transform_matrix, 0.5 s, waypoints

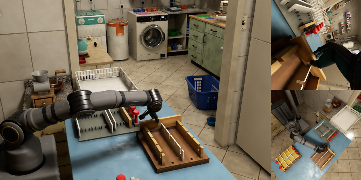R 642 103 90, 39 5 -92, 2 100 6, 8, tips 12 29 105, 20 49 106, 5 50 105. Base. Camera 190 -1015 752, 28 88 -39, 95 -31 -2
matrix: -0.921 0.017 0.389 0.642 0.038 0.998 0.047 0.103 -0.388 0.058 -0.920 0.090; gripper: 0.008; thumb: 0.012 0.029 0.105; index: 0.020 0.049 0.106; middle: 0.005 0.050 0.105
base: 0.000 0.000 0.000

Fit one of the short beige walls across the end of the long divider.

matrix: -0.921 0.017 0.390 0.643 0.039 0.998 0.048 0.103 -0.388 0.059 -0.920 0.068; gripper: 0.000; thumb: 0.013 0.036 0.103; index: 0.020 0.046 0.104; middle: 0.005 0.046 0.104
